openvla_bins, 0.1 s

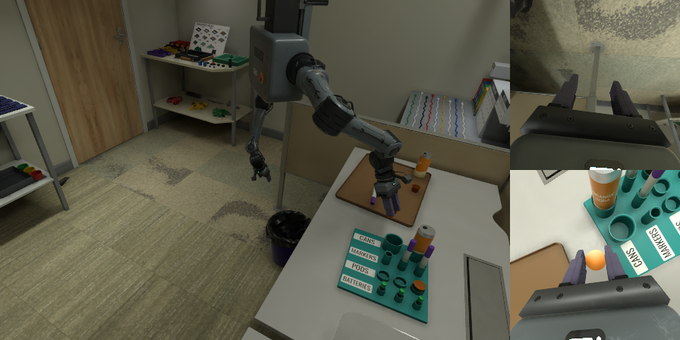R 523 152 1147, 30 94 19, -74 35 -58, 36. L 66 49 1986, 28 52 81, -77 -38 51, 60. Base. Camera 1581, 4 -83 -56

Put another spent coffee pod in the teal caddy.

121 138 113 127 129 129 90 128 128 128 128 128 128 163 128 128 128
